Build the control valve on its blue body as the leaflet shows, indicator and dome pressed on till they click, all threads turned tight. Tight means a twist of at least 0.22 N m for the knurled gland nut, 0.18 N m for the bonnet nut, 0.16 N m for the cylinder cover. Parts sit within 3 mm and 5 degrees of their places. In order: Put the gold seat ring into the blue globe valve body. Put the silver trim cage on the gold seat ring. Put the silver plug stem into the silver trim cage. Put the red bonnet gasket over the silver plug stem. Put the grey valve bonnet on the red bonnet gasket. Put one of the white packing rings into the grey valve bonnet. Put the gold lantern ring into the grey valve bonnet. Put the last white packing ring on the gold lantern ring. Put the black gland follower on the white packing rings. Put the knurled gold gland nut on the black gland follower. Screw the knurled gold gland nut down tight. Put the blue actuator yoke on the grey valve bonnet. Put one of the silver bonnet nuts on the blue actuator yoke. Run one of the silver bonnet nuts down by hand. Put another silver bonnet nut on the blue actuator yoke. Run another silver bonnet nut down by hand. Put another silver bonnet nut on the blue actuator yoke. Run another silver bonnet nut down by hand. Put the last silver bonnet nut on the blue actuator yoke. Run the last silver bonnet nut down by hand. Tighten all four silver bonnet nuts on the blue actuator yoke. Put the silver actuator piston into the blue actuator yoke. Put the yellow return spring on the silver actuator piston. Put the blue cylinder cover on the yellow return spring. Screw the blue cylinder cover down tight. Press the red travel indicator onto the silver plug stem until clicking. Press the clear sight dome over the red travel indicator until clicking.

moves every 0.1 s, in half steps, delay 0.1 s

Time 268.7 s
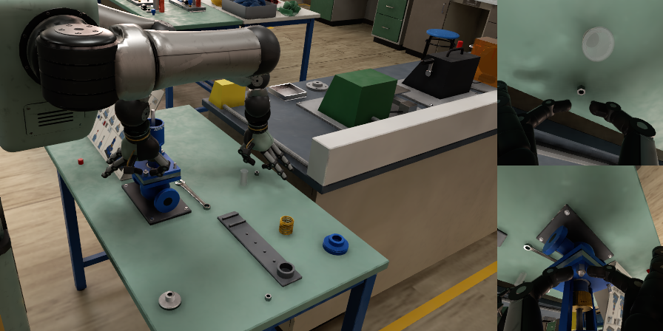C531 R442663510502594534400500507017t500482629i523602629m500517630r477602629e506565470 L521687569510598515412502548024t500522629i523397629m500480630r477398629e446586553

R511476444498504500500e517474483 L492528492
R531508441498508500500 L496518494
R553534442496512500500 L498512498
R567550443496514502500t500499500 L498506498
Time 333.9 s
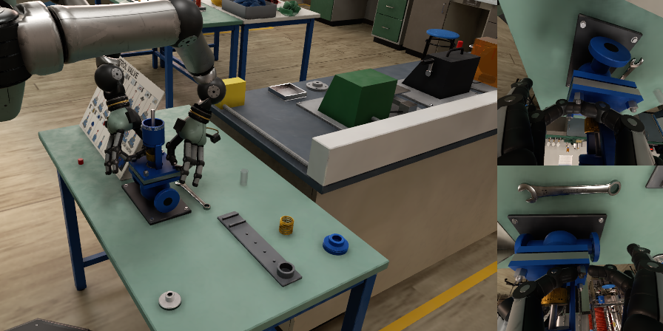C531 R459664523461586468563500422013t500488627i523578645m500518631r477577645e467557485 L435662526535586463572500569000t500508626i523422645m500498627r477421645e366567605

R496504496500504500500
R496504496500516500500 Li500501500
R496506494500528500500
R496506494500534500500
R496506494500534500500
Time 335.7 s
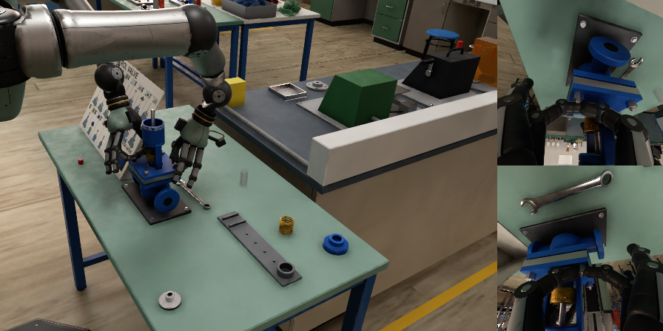C531 R459664524454586479542501409007t500489629i523578645m500513629r477577645e475558475 L435662526535586463572500569000t500507626i523423645m500497628r477422645e366567605

Rt500511492m500482489 Lt500485486i500497499m500525475r500497499
Rt500499500m500499500 Lt500498495i500488494m500508491r500488494
Rm500500501 Lt500513502i500482490m500487501r500479487
Rt500499500m500501500 Lt500517504m500479504
Rt500499500m500501500 Lt500516504i500487491r500487491
Rt500498500i500502499m500502500r500502499 Lt500509502i500490492m500485505r500492494
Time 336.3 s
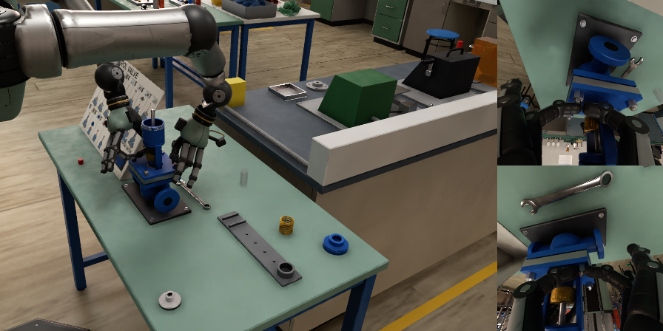C531 R459663524454586479542500409009t500487629i523578645m500514630r477577645e475558475 L435662526535586463572500569007t500515627i523407637m500490627r477406636e366567605

Rt500493500i500505498m500505500r500505498 Lm500495501r500495496
Rt500491500i500514493m500507500r500512494 Lt500499500m500501500
Rt500494500i500517491r500514492
Ri500513492m500502501r500514492 Lt500497501
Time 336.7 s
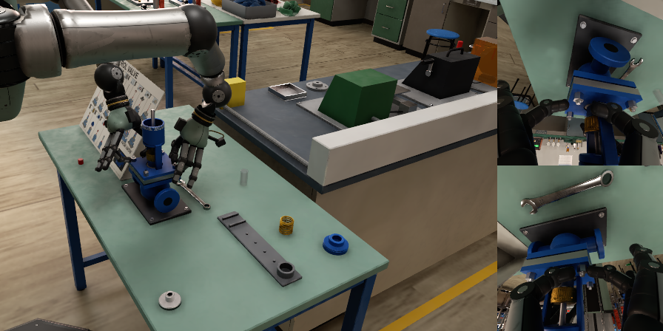C531 R459664524454586479542500409018t500483629i523583643m500518630r477582643e475558475 L435662526535586463572500569028t500523628i523398630m500477631r477398629e366567605

Ri500512491m500499501r500512492 Lt500497501m500502500
Rm500497500r500510492 Lt500496501
Ri500507494m500498500r500506495
Lt500497500
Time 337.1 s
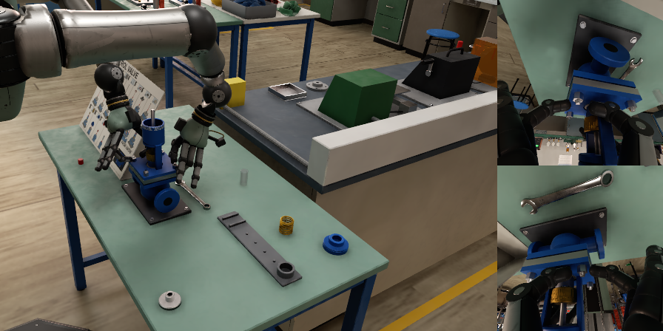C531 R459664524454587479542500409023t500480629i523599632m500520631r477598634e475558475 L435662526535586463572500569023t500521629i523398630m500480631r477397629e366567605

hold
Rr500503497 Lm500501500
hold
hold
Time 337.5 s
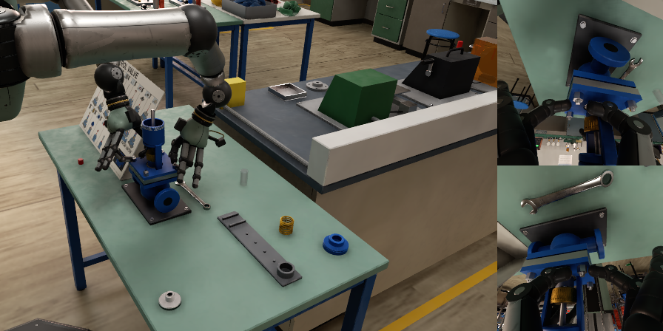C531 R459664524454587479542500409022t500479629i523602629m500519630r477601630e475558475 L435662526535586463572500569020t500518629i523398630m500480631r477397629e366567605

Rr500503497 Lt500501500
hold
hold
L500500496502502502500t500502500
hold
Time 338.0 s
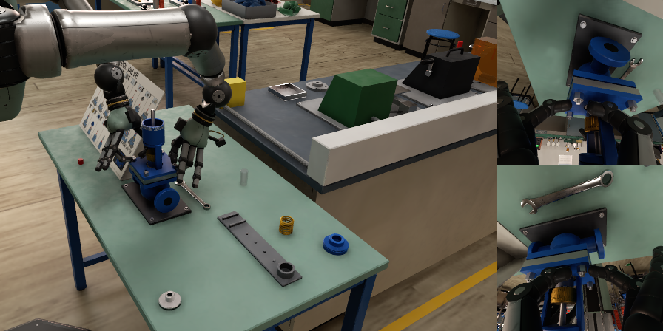C531 R459664524454587479542500409022t500479629i523602629m500519630r477600631e475558475 L435662526535586463572500569020t500519629i523398630m500481631r477397629e366567605

L502498496
Lt500502500
hold
R498500496500496500500 L498500498500494500500
R496502492498482500500 L486510503502468500500
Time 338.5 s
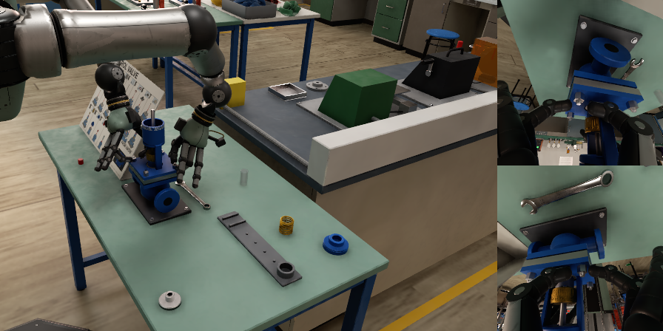C531 R459664524454587479542500409022t500479629i523602629m500519630r477600631e475558475 L435662526534586463573500569020t500519628i523398630m500481631r477397629e367567604

R494506490498470500500 L476518509502442500500
R494506492498470498500 L478514505500428498500
R496504494500480500500 L488510499500426500500e533528486
R498504494500490500500t500499502 L496508498500436502500
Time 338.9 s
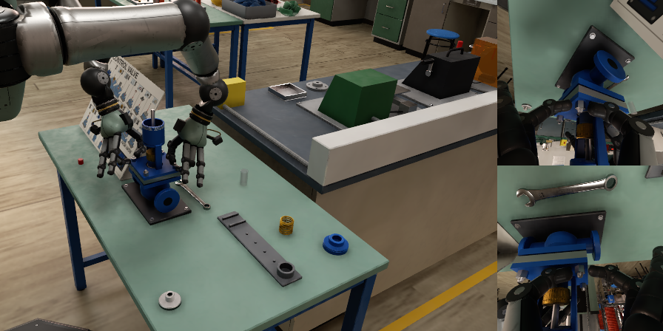C531 R459664523459587471557499418021t500481627i523602629m500519630r477600631e470557481 L432664527546586479542500591020t500519627i523398630m500481631r477397629e364572605

R500504494 L502504494502448500500t500501503
Rt500498503 L504502496502464500500
L506502498500478500500m500502499
Rt500498503 L508502500500488500500t500497499m500505498r500501501
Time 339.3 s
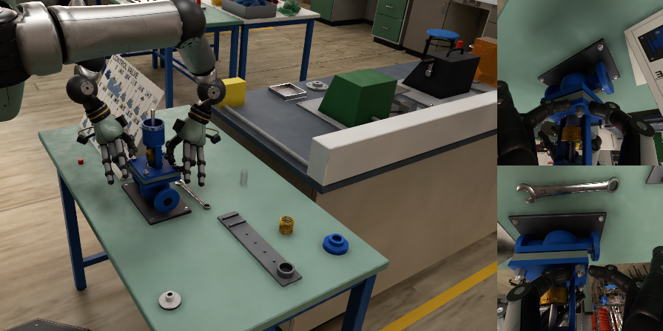C531 R459664523460587470560500420020t500481628i523602629m500519630r477600631e469557482 L430665527550587498505500600024t500521629i523398630m500480631r477397629e375576599

L508500500t500496498i500502502m500506498r500503502
Li500504503r500504504
Rt500497503
Rt500497504 Lt500496497i500503503r500505504
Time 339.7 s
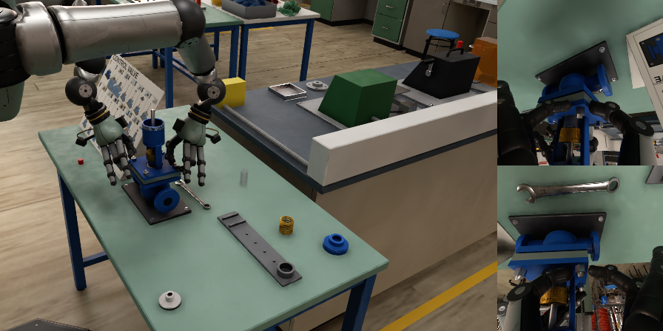C531 R459664523460587470560500420020t500481628i523602629m500519630r477600631e469557482 L430665527550587500500500600023t500521630i523400632m500480630r477400632e377577598

Li500505504r500504503
R498504494t500496504 L508496500t500495497
R500500496 L506488500502500498500m500507499r500503502
R502496496 L508482500t500494497i500503502m500508498r500504503
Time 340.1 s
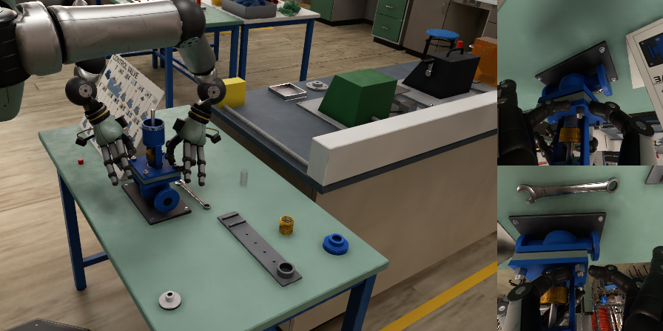C531 R459664523460587470560500420021t500481629i523602629m500519630r477601631e469556482 L430665527550587500500500600023t500521629i523405636m500480630r477405635e377576598

L516484501m500509496r500504503
L514494499t500503502i500491493m500497502r500491493
L508498498
Rt500498501 Lt500504502m500493503
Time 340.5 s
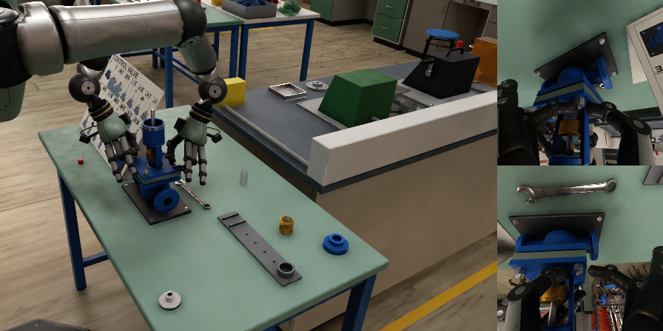C531 R459663522460587470560500420022t500479631i523602629m500519630r477601631e469556482 L433663528550586500500500600014t500517627i523403634m500485629r477404634e379575598

Lm500497501
R498498498t500498500 Lm500499500
Rt500499500
hold
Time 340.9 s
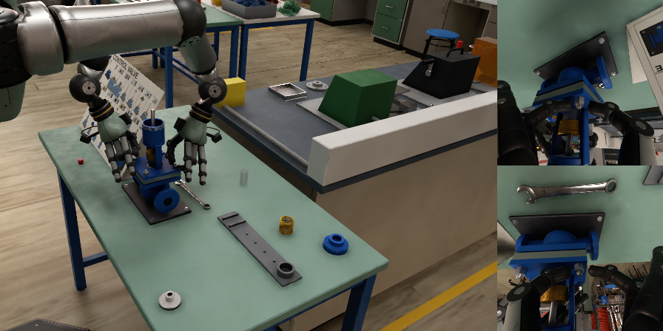C531 R459663523460587469560500420023t500478631i523602629m500519630r477601631e469556482 L433663528550586500500499600021t500520629i523398630m500481631r477397629e379575598

Rt500502499
Rt500502498
hold
Rt500501499 L496500496
R498500498502500500500 L494500494
hold
R498498496 L498500496500500502500
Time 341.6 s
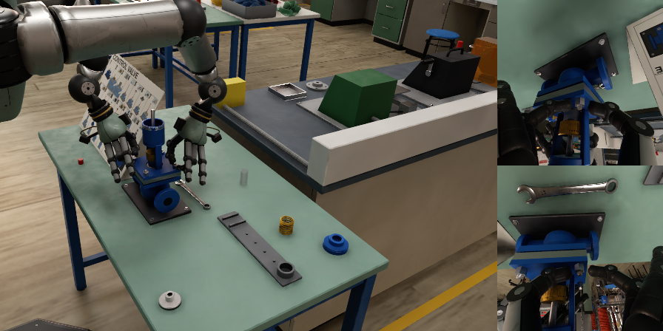C531 R459663523460587470560500420022t500479629i523602629m500519630r477601631e469556482 L433663527550586500500500600021t500520629i523398630m500481631r477397629e379575597

hold
R498498498
Rm500499500r500502498 Lt500499500m500501499
Rt500504500m500496500 Lt500495500m500505499
R498500498t500505500m500495500 L498500498500500498500m500505500
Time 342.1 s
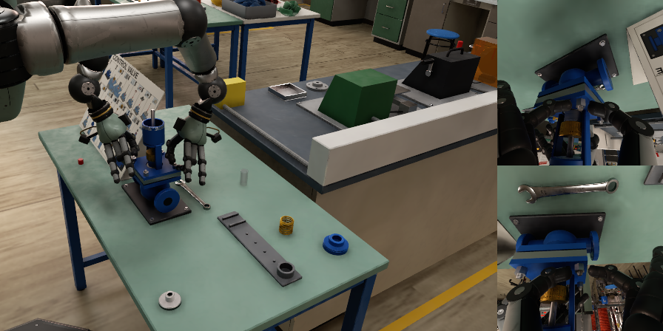C531 R459663523460587470560500420021t500480629i523602629m500519630r477601631e470556482 L433663527550587500500500600021t500520629i523398630m500481631r477397629e379575597

Rm500495500 Lm500505500
Rt500504500m500495500 Lt500497500m500505500
Rt500503500m500495500 Lt500497500m500505500
Rt500503500m500495500 Lt500502500m500505500
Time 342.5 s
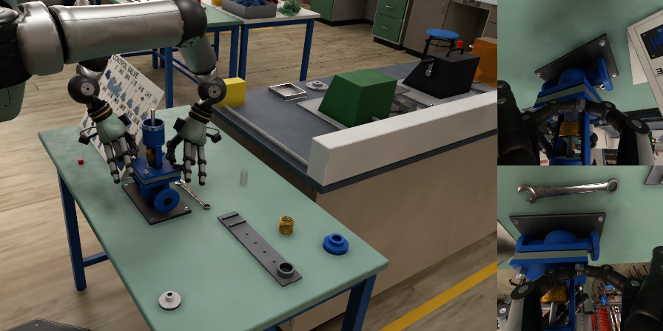C531 R459663523460587470560500420011t500484629i523602629m500513631r477600631e470556482 L433664527550586500500500600010t500515629i523398630m500487631r477397629e379575597

Rt500501498m500496497 Lt500495496i500501500m500511493r500501501
Rt500511492i500496504m500481487r500500499 Lt500485489i500503502m500524481r500504503
Rt500519485i500494505m500470474r500497502 Lt500479484i500506505m500530472r500507506
Rt500523482i500494505m500467469r500494504 Lt500480486i500506505m500529474r500507505
Ri500494505r500495504 Lt500484490i500507505m500526480r500506505
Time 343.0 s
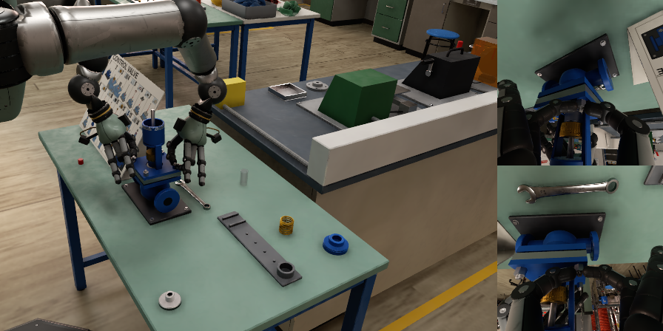C531 R459664523460587470560500420008t500486628i523600631m500511630r477597634e470556482 L433664527550586500500500600007t500514627i523404635m500489630r477401632e379576597

Rt500524482i500494505m500465468r500497502 Lt500487492i500506504m500522484r500506505
Ri500493505m500465467r500498501 L498498498500500500500t500488492m500521485r500507504
Lt500491495i500504502m500517489r500507505
Li500504502r500506504
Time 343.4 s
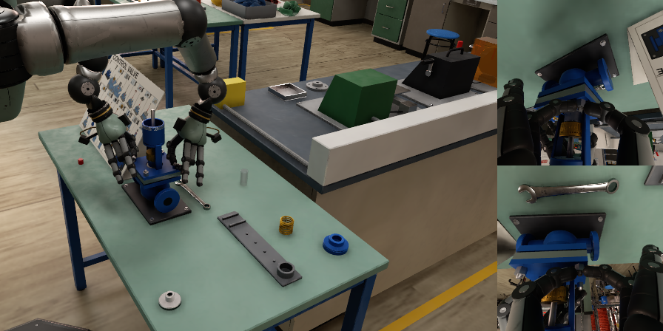C531 R459663523460587470561500420007t500487629i523593637m500512631r477589640e470556482 L433664527550586500500500600007t500514628i523412640m500489630r477408638e379576598

Ri500495503m500464466r500503498 Lr500507504
Ri500494503 Li500504502r500502501
hold
Ri500495502r500503498 Li500504502r500501500
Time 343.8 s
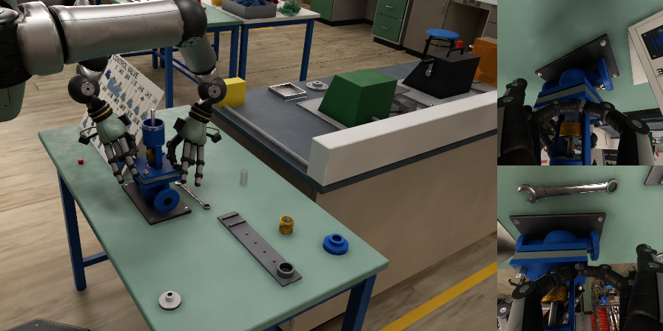C531 R459663523460587470561500420007t500487629i523587641m500511631r477585642e470556482 L433664527550586500500500600007t500514628i523416642m500489630r477416643e378576598

Ri500495502m500465465
Ri500495503
Li500503501r500504502
hold
hold
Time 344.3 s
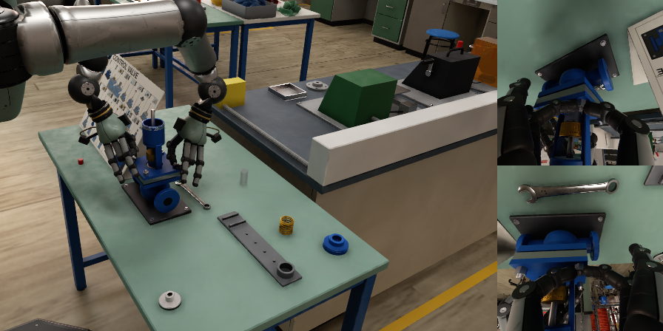C531 R459663523460587470561500420007t500487629i523580645m500511631r477586642e470556482 L433664527550586500500500600007t500514628i523420644m500489630r477417643e379576598

hold
Ri500501499
hold
hold
Ri500499500
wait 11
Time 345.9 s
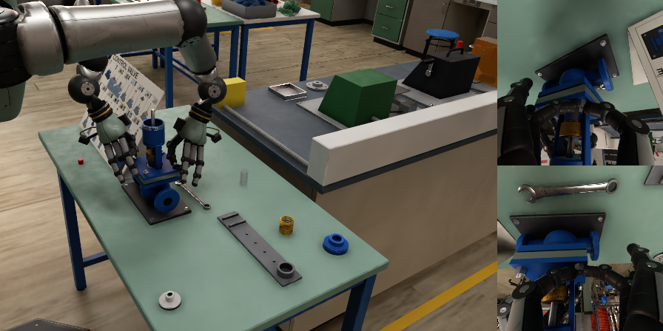C531 R459663523460587470561500420007t500487629i523578645m500511631r477586642e470556482 L433664527550586500500500600007t500514628i523422645m500489630r477420644e379576598

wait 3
R498500498500512500500 L498500500500514500500
R498500498500522500500 L498500500500528500500
R498500498500526500500 L498500500500534500500t500490494i500501500m500519486r500502500
R498500498500524500500 L498498500500534500500t500487492m500522483
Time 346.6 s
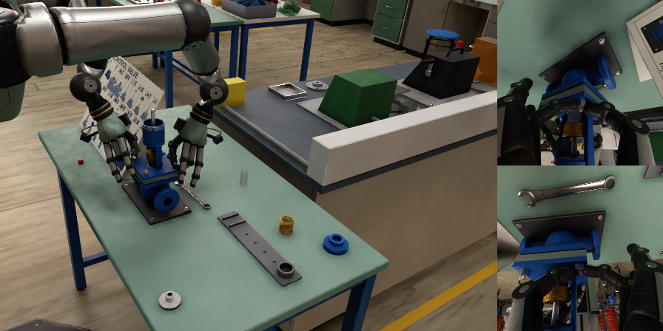C531 R459663523458587474552500415007t500487629i523578645m500511631r477586642e472557479 L433664527550586493513500599008t500514628i523422645m500489630r477420645e374575600

R498500498500516500500 L498498498500522500500t500485490m500525479
Lt500483488m500528475
Lt500481486m500531471
Lt500479484m500533467
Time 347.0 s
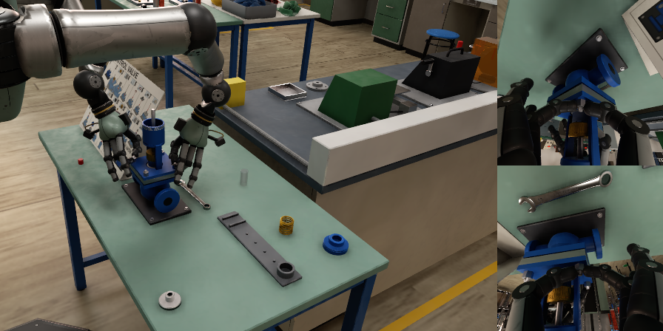C531 R459663523455587478544500410007t500487629i523578645m500512631r477586642e475558475 L433664527549586487526500597007t500514628i523423645m500489630r477422645e368574603

R496500498500502500500 L500498498500504500500
R496500498500508500500 L500498498500516500500t500476483m500535466
R498500498500514500500 L500498498500528500500r500500501
R496500498500516500500 L500498498502534500500e483486511
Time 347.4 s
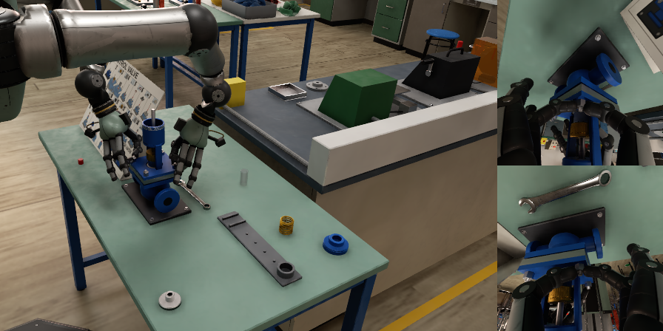C531 R459663523455587480541500409007t500487629i523578645m500512631r477586642e476558474 L433664527547586483533501594007t500514628i523423645m500489630r477422645e367574603

R496500498500516500500 L500500498502532500500
R496500498500512500500 L500500498500520500500
hold
hold
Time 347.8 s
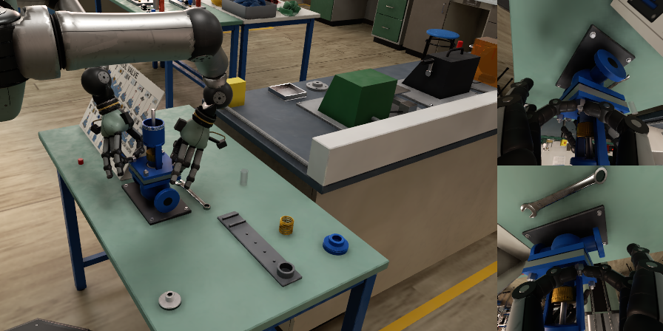C531 R459663523453587484533500406007t500486629i523578645m500512631r477586642e478559470 L432663527543586475550501587007t500514628i523423645m500489631r477422645e363572605

R496500498500504502500 L500500498502514498500
R496502498500508502500 L500500498502528498500
R496502498500510500500 L500500498500530500500e502486502
R496502498500510500500 L500500498500530500500m500535464
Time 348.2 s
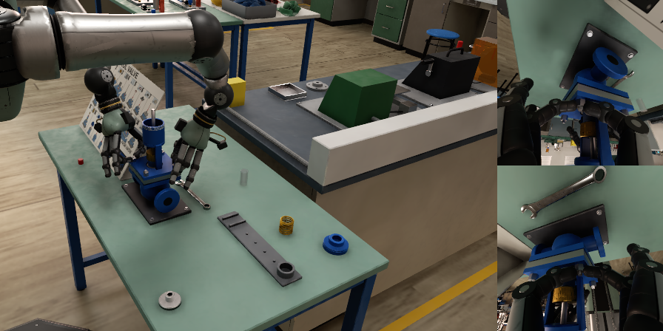C531 R459663523452587485530501405008t500486629i523578645m500512631r477586642e479559469 L432663527540586470560500580007t500514628i523423645m500489631r477422645e363571605

R494502498498510500500 L500500498502532500500
R494502498498508500500 L500500496502530500500
R494502498500506500500 L500500496500520500500
hold
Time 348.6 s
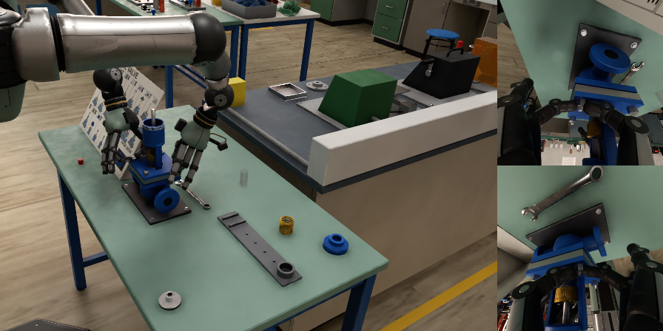C531 R459663523452587488525500403008t500486629i523578645m500512631r477586642e480560467 L432663527533586462576500566007t500514628i523423645m500489631r477422646e363568605

hold
L500500496502512500500
L500500496502524500500
L500500496500528500500
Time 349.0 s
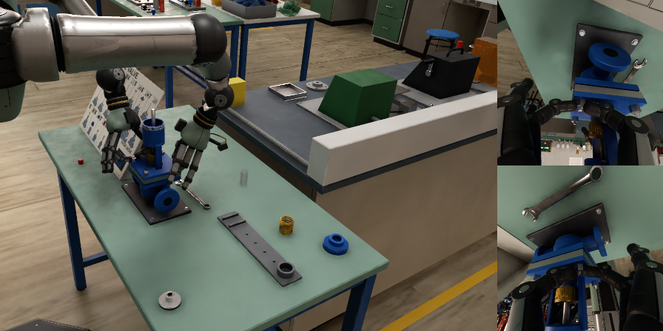C531 R459663523452587488525501403008t500486629i523578645m500512631r477586642e480560466 L432663527530587460580500560007t500514628i523423645m500488631r477422646e364568605

L500500496500526500500
L500500496500518498500
hold
hold
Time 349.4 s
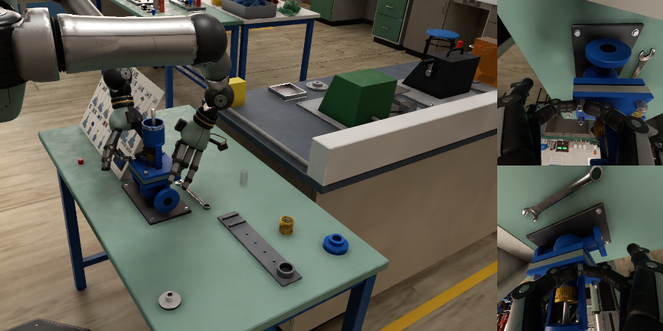C531 R459663523451587488525501403008t500486629i523578645m500512631r477586642e480560466 L432663527524586455588500547007t500514628i523423645m500488631r477422646e366566605

R498498498500500500500 L498498498500500500500
hold
Rm500464463
hold
Rt500521484m500467470 Lt500480486m500533470
Rt500510494m500483490r500501499 Lt500491495m500517490
Rt500499500m500499500r500501500 Lt500501500m500501500
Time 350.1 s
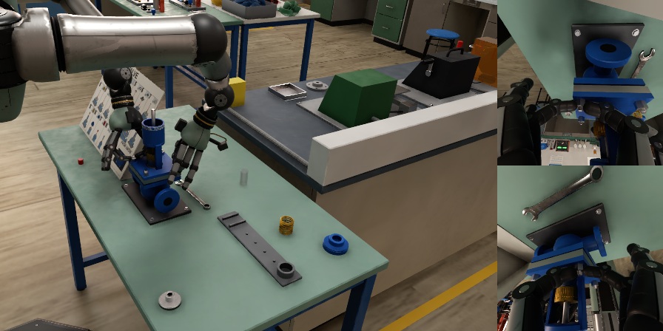C531 R459663523451587488526501403008t500486630i523578645m500511631r477586642e480560466 L432663527524586455588500548007t500514629i523423645m500489631r477422646e366566605

Rm500501500 Lm500499500
Rt500499500r500501499 Lt500501500
Rt500498500m500501500 Lt500501500m500499500
Rt500497500i500502499m500502500 Lt500502500i500498499m500498500r500498499
Rt500493500i500507497m500506500r500505497 Lt500506500i500493497m500494499r500493496
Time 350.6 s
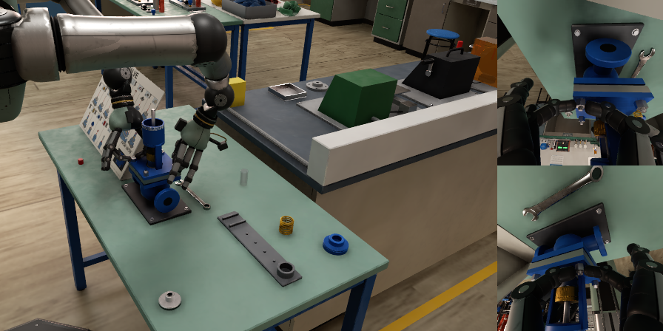C531 R459663523451587488525501403010t500485629i523578645m500513631r477586642e480560466 L432663527524586455588500547010t500515629i523423645m500487632r477422646e366566605

Rt500493500i500514493m500508499r500511493 Lt500507500i500487493m500492499r500486492
Rt500496499i500514492m500505499r500512492 Lt500505500i500482490m500494499r500486492
Rt500499499i500513491m500502499r500511491 Lt500501500i500484490m500498500r500487491
Ri500511492r500507494 Li500488491m500501500r500488491
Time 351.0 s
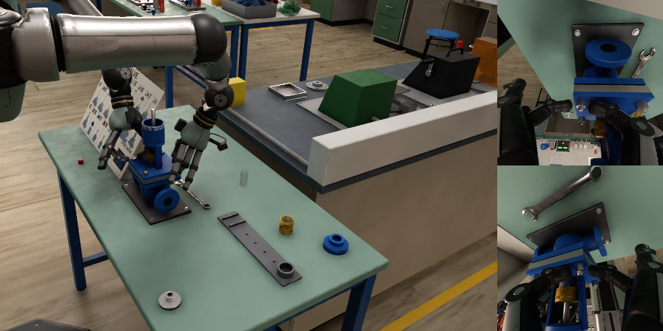C531 R459663523451587488525501403023t500479629i523589640m500519631r477594636e480560466 L432663527524586455588500547022t500521629i523411639m500481631r477411639e366566605

Rt500501500i500510492m500499500r500505495 Li500494494r500490492
Rr500503497
Rr500502498 Li500495496
Ri500504497
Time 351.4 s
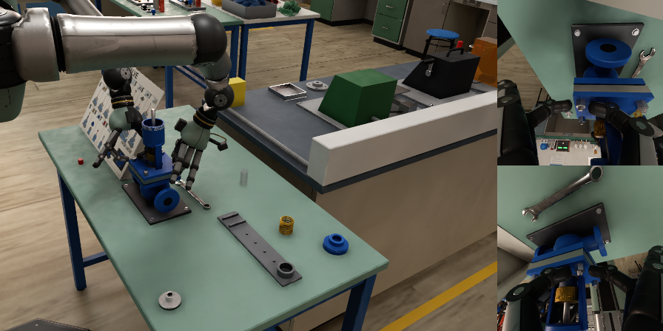C531 R459663523451587488525501403022t500479629i523600632m500519631r477601630e480560466 L432663527524586455588500547021t500520629i523403634m500481631r477399630e366566605

Ri500504496
L500498498500498500500i500497497
Ri500501499 L500498498502474500500i500498498
L500496496502444500500
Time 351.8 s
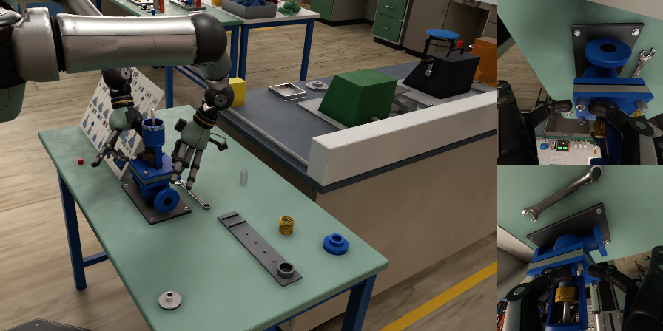C531 R459663523451587488525501403021t500480629i523602630m500519631r477602629e480560466 L432663527524586455588500548021t500520629i523399631m500482631r477398630e366566605

L498496496500426500500i500497497
L496498498500422500500e500524496
L498498498500424498500
L500498496502428500500
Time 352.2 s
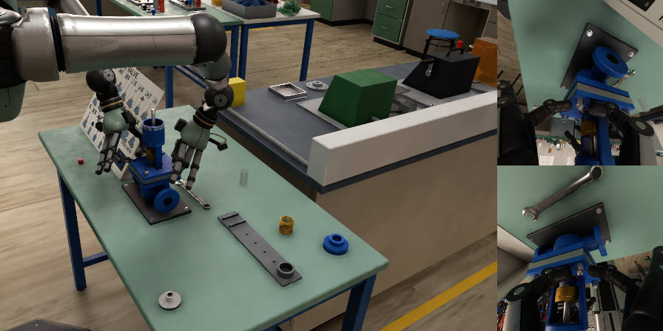C531 R459663523451587488525501403021t500480629i523602629m500519631r477602629e480560466 L432663527542586473554501584021t500520629i523400631m500482631r477398630e363571605

L500500496502436500500e563516473
L500500496500448500500
L500500498500464500500
L498498498502476500500
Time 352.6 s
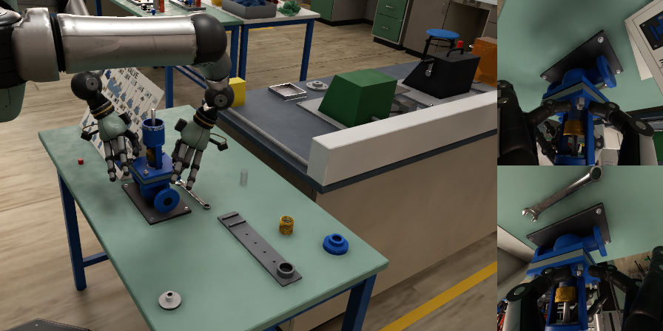C531 R459663523451587488525501403021t500480629i523602629m500519631r477602629e480560466 L433663527550587495509501600021t500520629i523400631m500482631r477398629e374575600

L498498498502488500500
hold
hold
hold
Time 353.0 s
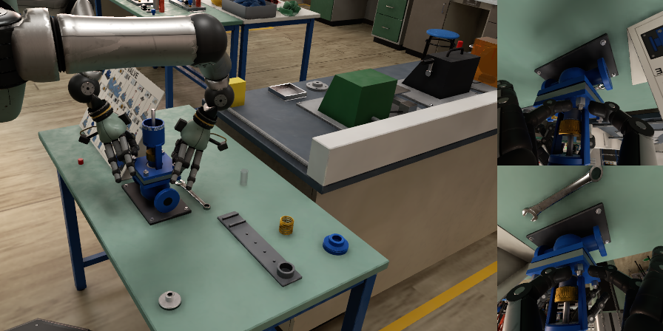C531 R459663523451587488525501403021t500480629i523602629m500519631r477602629e480560466 L433663527550587501498500600021t500520629i523400631m500482631r477398629e379576597

hold
L498500500t500497500i500498498m500503500
L498502500t500495500m500505500
Lm500505500
Lt500496500i500497497m500505500
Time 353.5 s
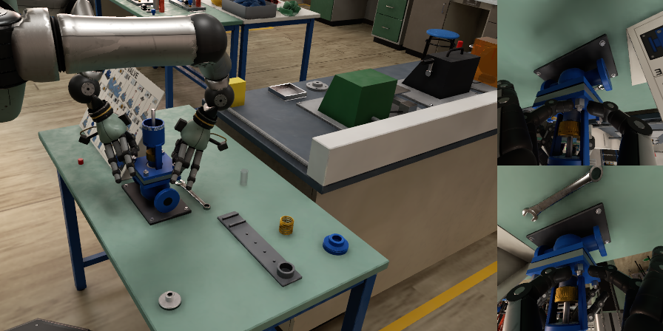C531 R459663523451587488525501403021t500480629i523602629m500519631r477602629e480560466 L433664528550587501498500600015t500518629i523401632m500484631r477398629e379576597

Lt500497500m500505500
Lt500497500m500500499
Lt500497500m500499500
Lt500497498i500497497m500508496
Lt500488491i500499499m500524484r500505504
Lt500480484i500502502m500534471r500506505
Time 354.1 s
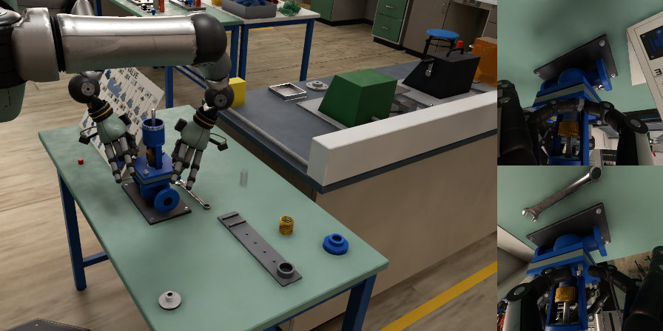C531 R459663523451587488525501403021t500480629i523602629m500519631r477602629e480560466 L433664528550587501498500600009t500514629i523401633m500487631r477398630e379576597

L498498498t500479482i500505504m500535467r500506505
Lt500478482i500506504m500536467r500506505
Li500506504r500506505
Lt500478482i500505504r500507505
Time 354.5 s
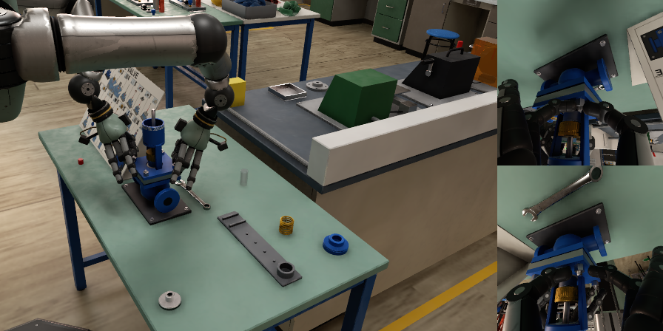C531 R459663523451587488525501403021t500480629i523602629m500519631r477602629e480560466 L433664527550587501498500600007t500513628i523407637m500488631r477405635e379576597

Li500507504m500536466r500507504
hold
Lr500505503
Li500505502r500507504
L498500500i500505503m500536465r500507504
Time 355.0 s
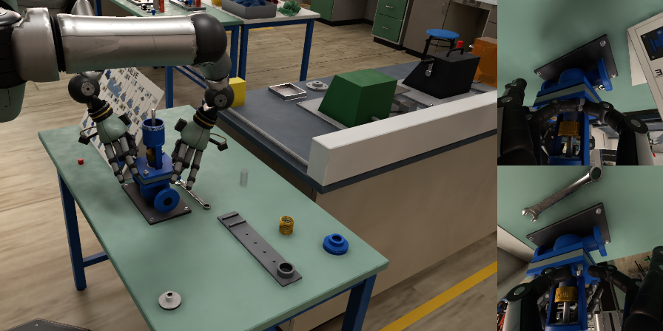C531 R459663523451587488525501403021t500480629i523602629m500519631r477602629e480560466 L433663527550587501498500600007t500513629i523415642m500488631r477413640e379576597

Li500506503r500505502
hold
Lr500503501
hold
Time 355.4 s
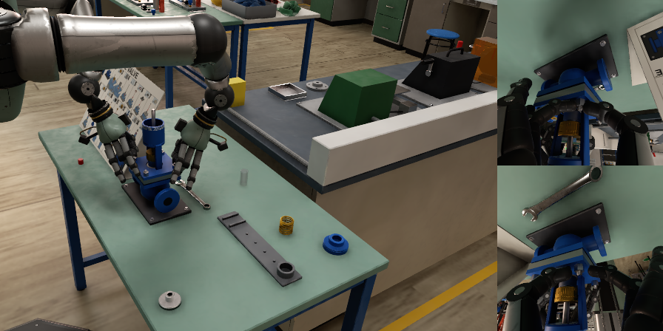C531 R459663523451587488525501403021t500480629i523602629m500519631r477602629e480560466 L433663527550587501498500600007t500513629i523421645m500488631r477421644e379576597

hold
L498500500500510500500
L498500500500520500500
L498500500502526500500e467490520
L498500500502526500500
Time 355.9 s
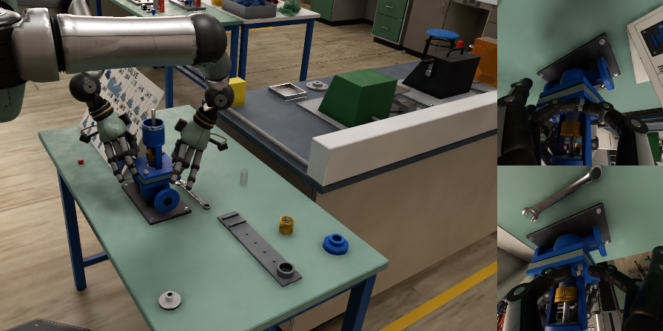C531 R459663523451587488525501403021t500480629i523602629m500519631r477602629e480560466 L433663527550587496507501600007t500513629i523422645m500488631r477422645e375576599

L498500500500516500500
hold
L498500500502504500500
hold
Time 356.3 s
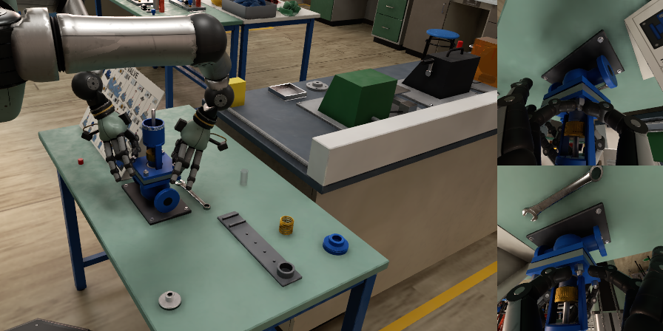C531 R459663523451587488525501403021t500480629i523602629m500519631r477602629e480560466 L433663527550586491516501599007t500513629i523422645m500488631r477422645e371575602

L498500500502504500500
L498500500500516500500
L498500500500528500500
L498500500502522500500
